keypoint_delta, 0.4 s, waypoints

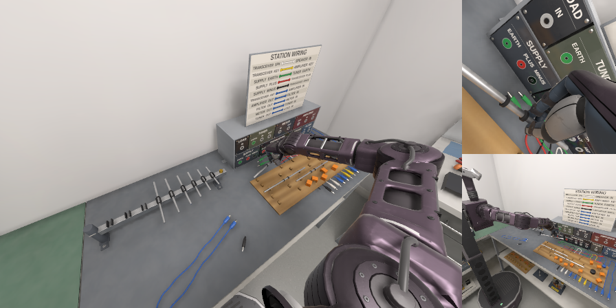R 193 505 520, 22 96 15, -59 0 81, 3, tips 11 29 105, 19 44 106, 5 47 105, -9 35 48, -18 34 44. Base. Head -28 42. Camera 1462, 0 67 74, 100 0 0

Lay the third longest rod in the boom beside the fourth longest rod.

R409473455491499517490499504t504512496i499498499m500497499r500499500l500500500 B500500500 E501500
